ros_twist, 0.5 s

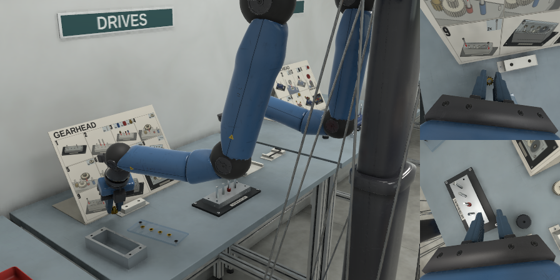R 439 -115 104, 10 43 -90, 96 -28 -2, 30. L 555 299 54, 44 -16 -88, -36 -93 -1, 19. Base. Camera -438 994 677, 62 -71 -33, -76 -65 -1

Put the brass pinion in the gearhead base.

right_twist: {linear: {x: 0.149, y: -0.203, z: -0.015}, angular: {x: -0.10, y: 0.01, z: -0.88}}
right_gripper: {position: 0.030}
left_twist: {linear: {x: -0.109, y: -0.189, z: 0.041}, angular: {x: 0.07, y: 0.11, z: -0.77}}
left_gripper: {position: 0.010}
cmd_vel: {linear: {x: 0.000, y: 0.000}, angular: {z: 0.000}}
